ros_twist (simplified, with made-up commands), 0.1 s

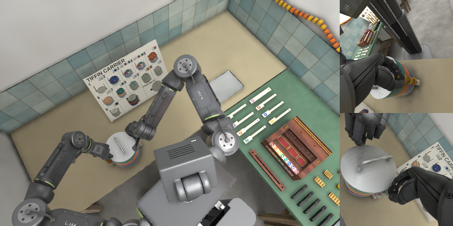R 394 -34 970, -12 -2 -99, 97 19 -12, 21, tips 12 22 104, 20 55 106, 5 56 105, -8 36 47, -19 35 43. L 422 135 970, 10 6 -99, 84 53 12, 20, tips 13 -22 105, 21 -54 106, 6 -55 105, -8 -35 47, -18 -35 43. Base. Camera 58 63 2026, 26 -26 -93, -71 -71 0

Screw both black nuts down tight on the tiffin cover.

right_twist: {linear: {x: 0.000, y: 0.000, z: 0.000}, angular: {x: 0.00, y: 0.00, z: 0.00}}
right_gripper: {position: 0.006}
right_thumb: {thumb_x: 0.000, thumb_y: -0.037, thumb_z: 0.011}
right_index: {index_x: 0.003, index_y: 0.023, index_z: 0.002}
right_middle: {middle_x: 0.002, middle_y: 0.017, middle_z: 0.001}
right_ring: {ring_x: 0.000, ring_y: 0.000, ring_z: 0.000}
right_little: {little_x: 0.000, little_y: 0.000, little_z: 0.000}
left_twist: {linear: {x: 0.000, y: 0.000, z: 0.000}, angular: {x: 0.00, y: 0.00, z: 0.00}}
left_gripper: {position: 0.005}
left_thumb: {thumb_x: -0.001, thumb_y: 0.051, thumb_z: 0.010}
left_index: {index_x: 0.008, index_y: -0.031, index_z: 0.005}
left_middle: {middle_x: 0.009, middle_y: -0.026, middle_z: 0.007}
left_ring: {ring_x: 0.000, ring_y: 0.000, ring_z: 0.000}
left_little: {little_x: 0.000, little_y: 0.000, little_z: 0.000}
cmd_vel: {linear: {x: 0.000, y: 0.000}, angular: {z: 0.00}}
